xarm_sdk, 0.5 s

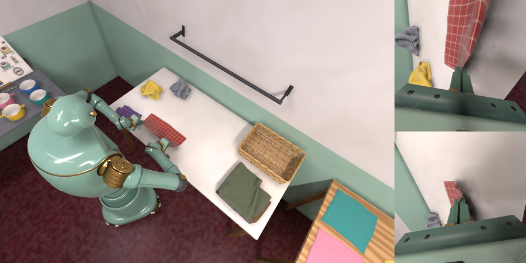R 431 -150 61, 68 0 -73, -73 0 -68, 2. L 425 133 59, 67 1 -74, -74 0 -67, 2. Base. Camera 32 -638 1288, 42 29 -86, 64 -77 6
right.set_servo_cartesian([431.3, -149.5, 60.5, -136.8, 0.0, -89.8])
right.set_gripper_position(16)
left.set_servo_cartesian([425.5, 133.1, 59.5, -137.6, 0.6, -89.6])
left.set_gripper_position(16)
base.move(0.0, 0.0, 0.0)

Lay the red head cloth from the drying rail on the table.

right.set_servo_cartesian([398.8, -149.4, 31.7, -137.5, -0.2, -89.8])
right.set_gripper_position(0)
left.set_servo_cartesian([391.8, 133.3, 31.3, -138.6, 0.5, -89.6])
left.set_gripper_position(0)
base.move(-0.2, 0.0, 0.0)
